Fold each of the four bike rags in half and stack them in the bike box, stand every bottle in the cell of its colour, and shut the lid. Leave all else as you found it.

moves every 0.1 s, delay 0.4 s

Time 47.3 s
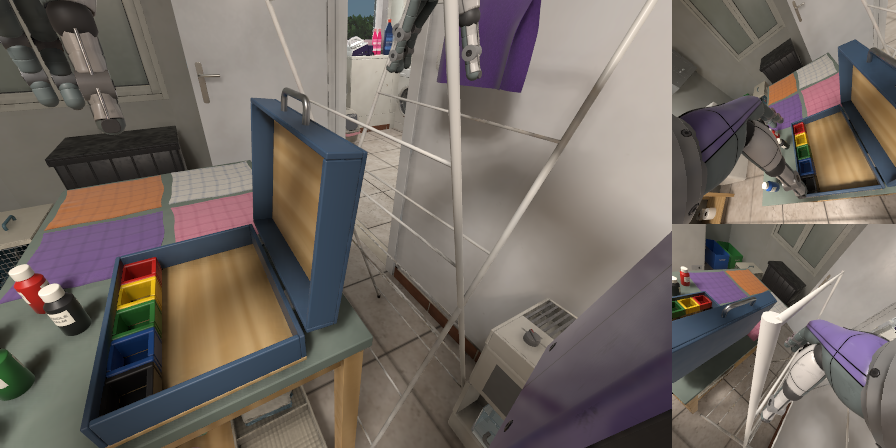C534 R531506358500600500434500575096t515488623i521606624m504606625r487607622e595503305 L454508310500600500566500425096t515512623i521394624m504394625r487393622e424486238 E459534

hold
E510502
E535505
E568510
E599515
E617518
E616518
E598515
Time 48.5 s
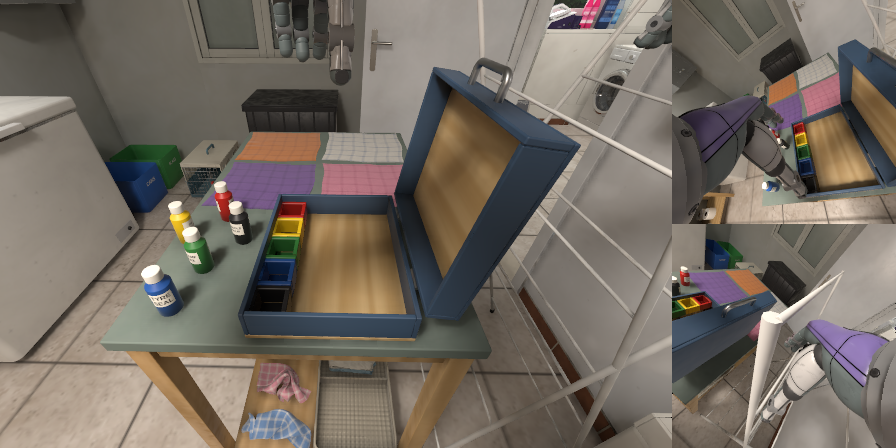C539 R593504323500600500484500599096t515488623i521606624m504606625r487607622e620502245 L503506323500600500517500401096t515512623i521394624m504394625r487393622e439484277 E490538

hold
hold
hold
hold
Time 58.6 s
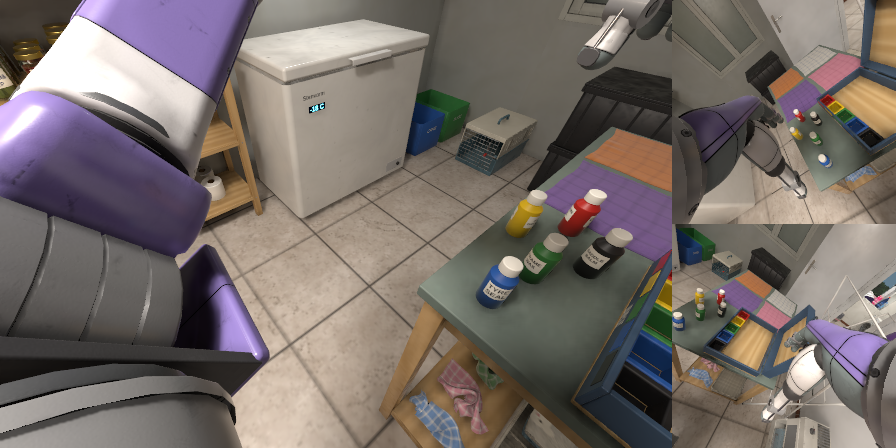C545 R578497213500600500582500557096t515488623i521606624m504606625r487607622e542478131 L548508305500600500418500443096t515512623i521394624m504394625r487393622e479495337 E555545

B502540468
B502539468
B503540468
B503540468
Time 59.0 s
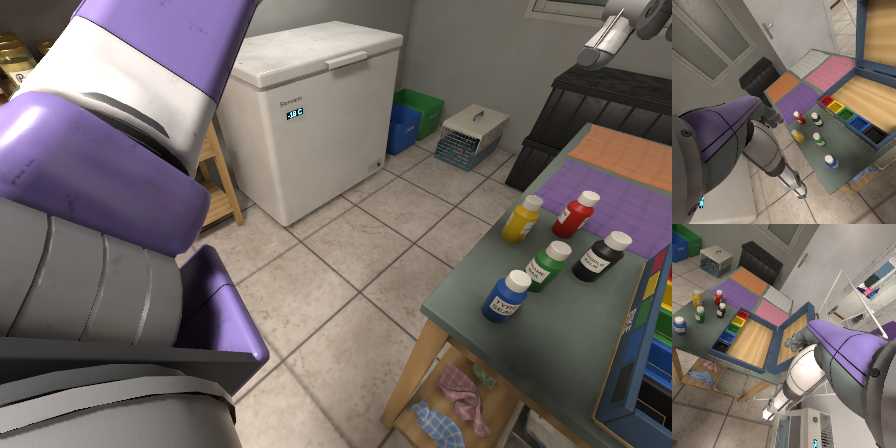C545 R578497213500600500582500557096t515488623i521606624m504606625r487607622e542478131 L548508305500600500418500443096t515512623i521394624m504394625r487393622e479495337 E555545

B503541467
B503541467
B503542466
B503542466
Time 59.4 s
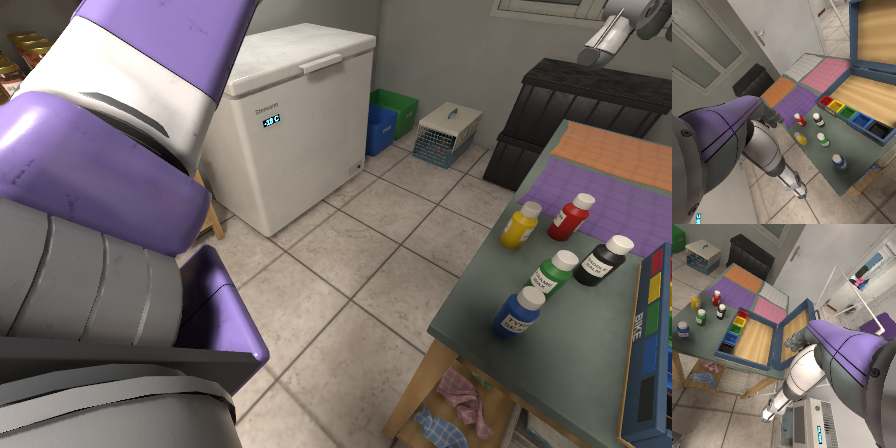C545 R578497213500600500582500557096t515488623i521606624m504606625r487607622e542478131 L548508305500600500418500443096t515512623i521394624m504394625r487393622e479495337 E555545

B503541467
B503542466
B503542466
B502541467
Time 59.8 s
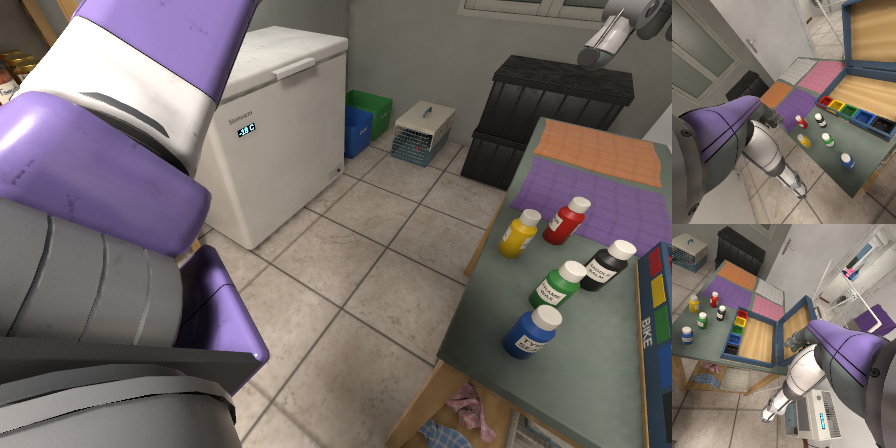C545 R578497213500600500582500557096t515488623i521606624m504606625r487607622e542478131 L548508305500600500418500443096t515512623i521394624m504394625r487393622e479495337 E555545

B502542466
B503541467
B503540468
B503540468
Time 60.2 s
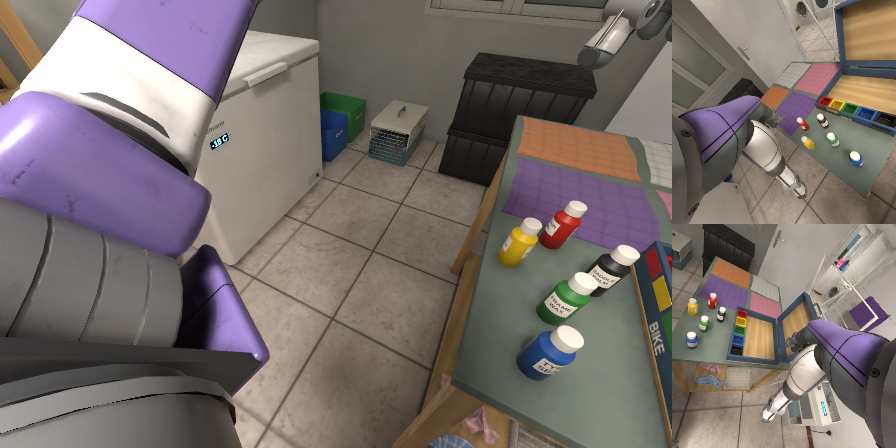C545 R578497213500600500582500557096t515488623i521606624m504606625r487607622e542478131 L548508305500600500418500443096t515512623i521394624m504394625r487393622e479495337 E555545

B503539468
B502538469
B502539469
B502539469
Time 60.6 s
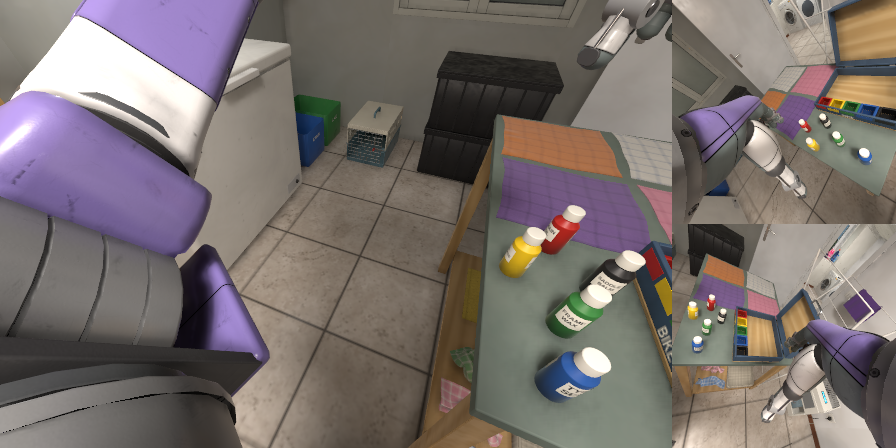C545 R578497213500600500582500557096t515488623i521606624m504606625r487607622e542478131 L548508305500600500418500443096t515512623i521394624m504394625r487393622e479495337 E555545

B503537470
B503536470
B502536471
B502536471
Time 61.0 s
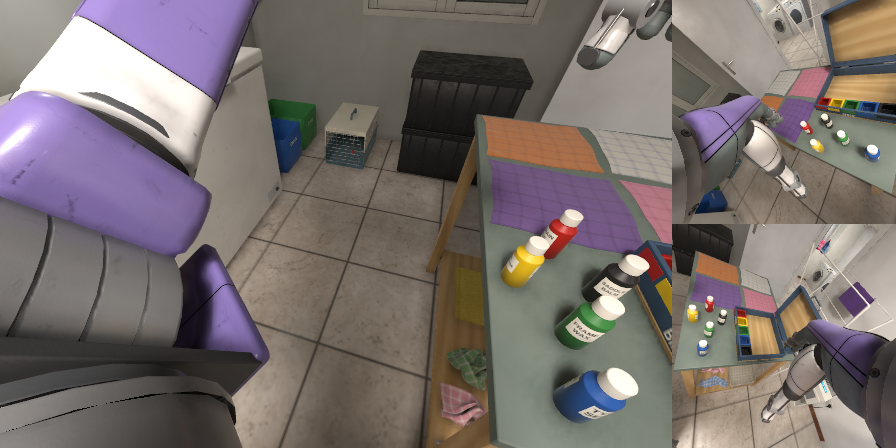C545 R578497213500600500582500557096t515488623i521606624m504606625r487607622e542478131 L548508305500600500418500443096t515512623i521394624m504394625r487393622e479495337 E555545

B502535472
B502533474
B502533474
B502532474
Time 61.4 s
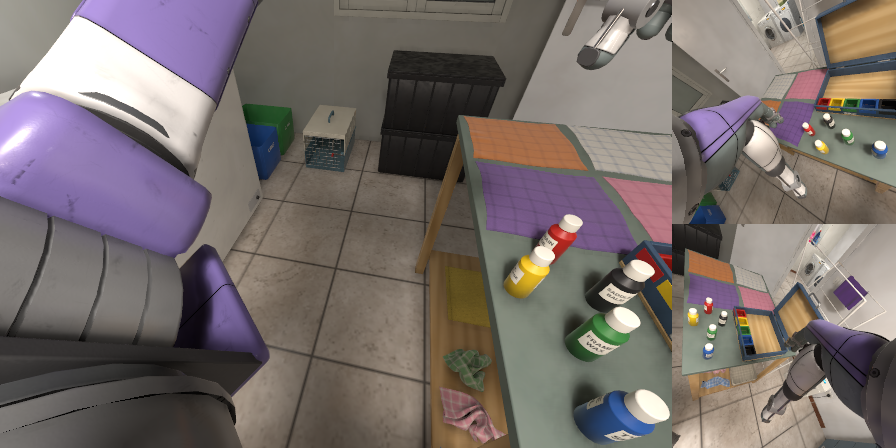C545 R578497213500600500582500557096t515488623i521606624m504606625r487607622e542478131 L548508305500600500418500443096t515512623i521394624m504394625r487393622e479495337 E555545

B502530475
B502529476
B502528477
B501527479
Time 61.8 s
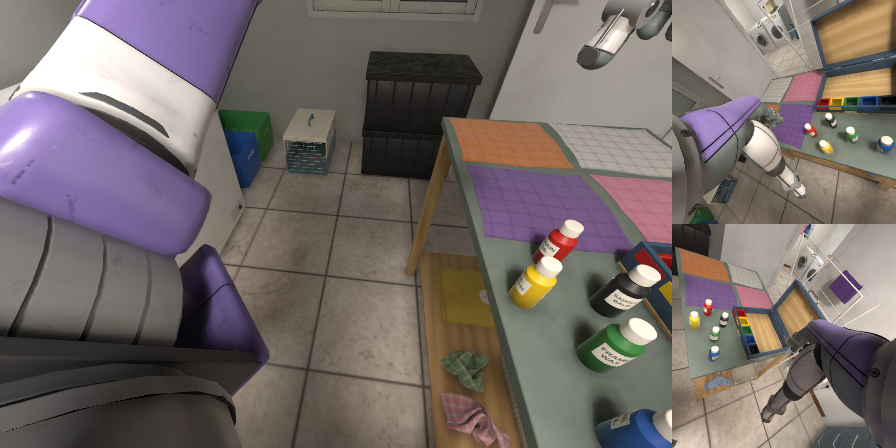C545 R578497213500600500582500557096t515488623i521606624m504606625r487607622e542478131 L548508305500600500418500443096t515512623i521394624m504394625r487393622e479495337 E555545

B501526479
B501525480
B501523481
B501522483
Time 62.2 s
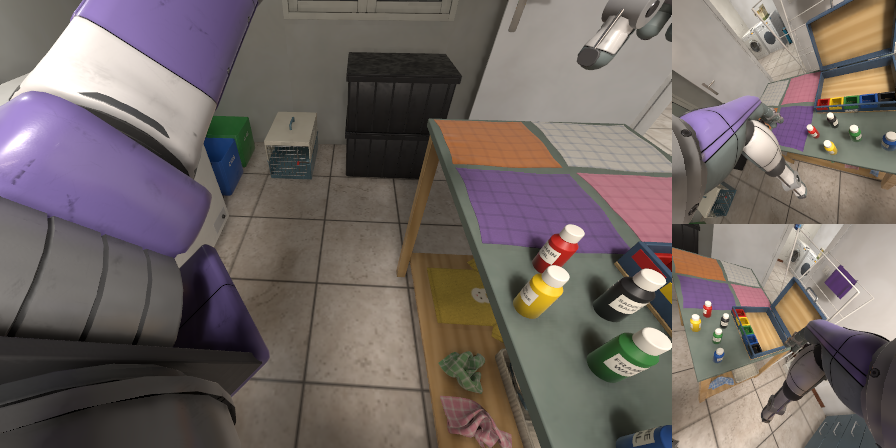C545 R578497213500600500582500557096t515488623i521606624m504606625r487607622e542478131 L548508305500600500418500443096t515512623i521394624m504394625r487393622e479495337 E555545

B501520484
B501519485
B501518485
B501517486
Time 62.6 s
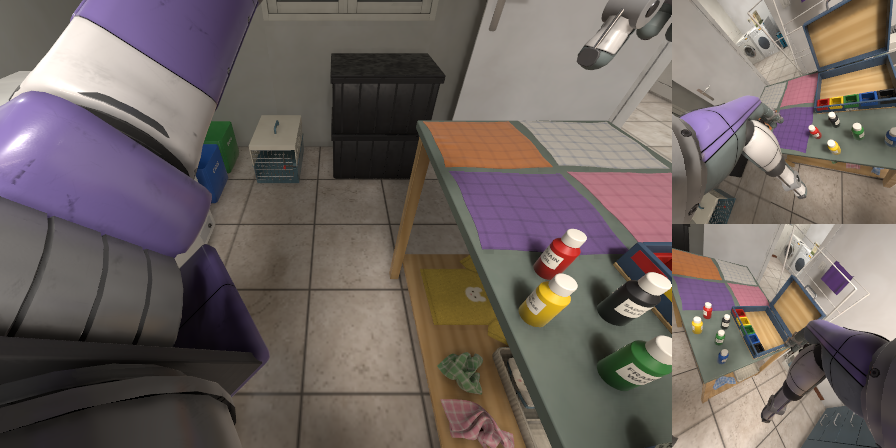C545 R578497213500600500582500557096t515488623i521606624m504606625r487607622e542478131 L548508305500600500418500443096t515512623i521394624m504394625r487393622e479495337 E555545

B501515488
B501513490
B501511491
B500510491
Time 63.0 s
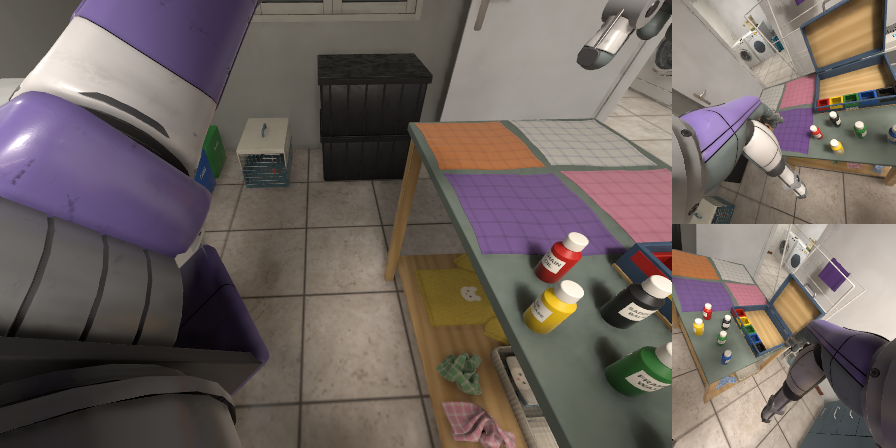C545 R578497213500600500582500557096t515488623i521606624m504606625r487607622e542478131 L548508305500600500418500443096t515512623i521394624m504394625r487393622e479495337 E555545

B500509493
B500508494
B500506495
B500504497
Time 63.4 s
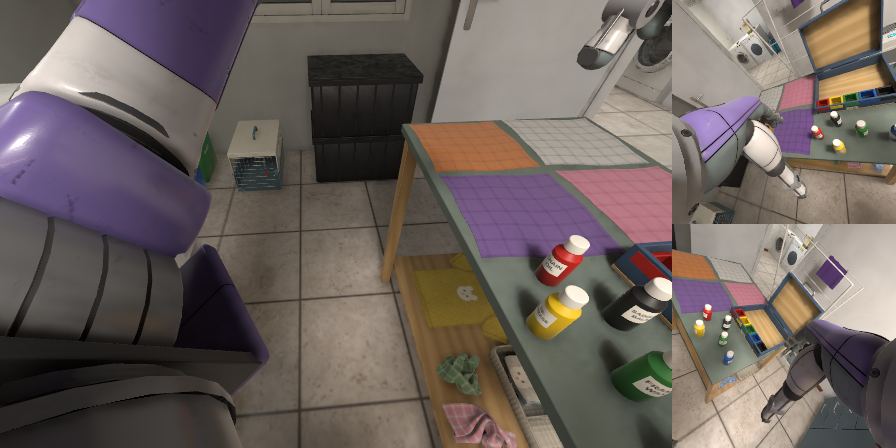C545 R578497213500600500582500557096t515488623i521606624m504606625r487607622e542477131 L548508305500600500418500443096t515512623i521394624m504394625r487393622e479495337 E555545

B501502498
hold
hold
hold
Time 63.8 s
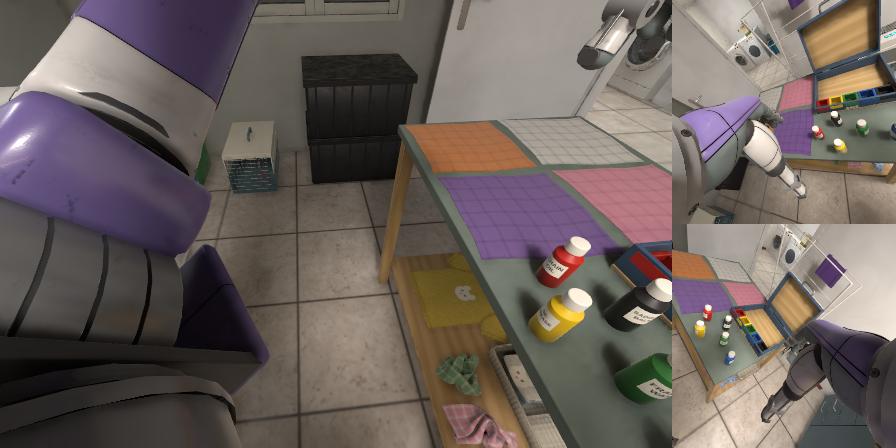C545 R578497213500600500582500557096t515488623i521606624m504606625r487607622e542477131 L548508305500600500418500443096t515512623i521394624m504394625r487393622e479495337 E555545

hold
hold
B501502498
B504506495
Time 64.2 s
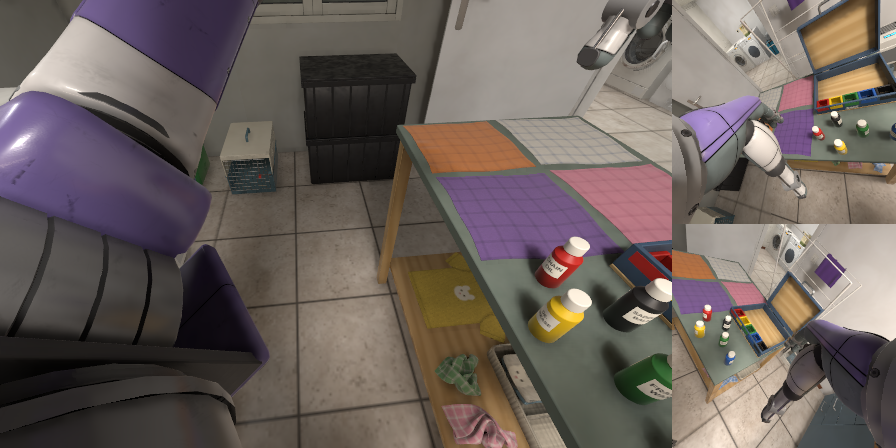C545 R578497213500600500582500557096t515488623i521606624m504606625r487607622e542477131 L548508305500600500418500443096t515512623i521394624m504394625r487393622e479495337 E555545

B506510491
B509514488
B511518485
B513522481
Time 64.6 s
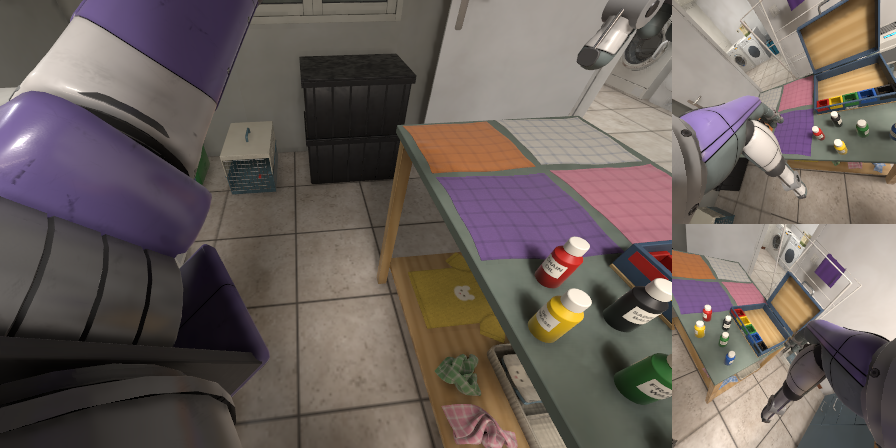C545 R578497213500600500582500557096t515488623i521606624m504606625r487607622e542478131 L548508305500600500418500443096t515512623i521394624m504394625r487393622e479495337 E555545

B515525478
B517527476
B519530473
B521532471
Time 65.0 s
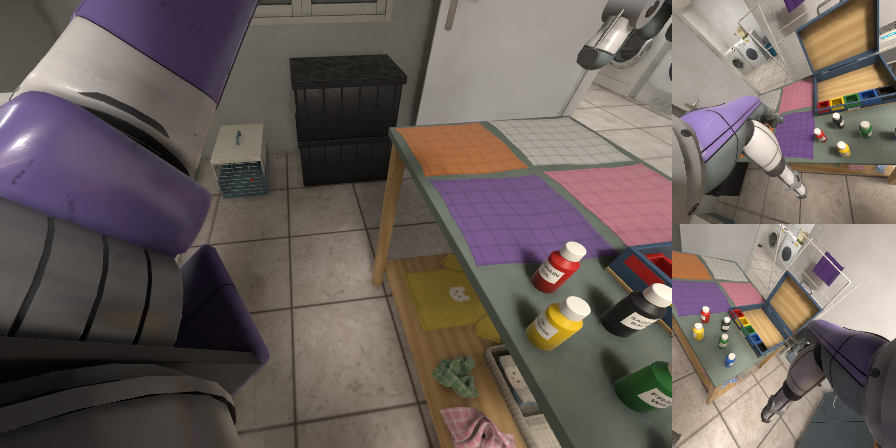C545 R578497213500600500582500557096t515488623i521606624m504606625r487607622e542478131 L548508305500600500418500443096t515512623i521394624m504394625r487393622e479495337 E555545

B522534470
B523536469
B523537468
B524537467
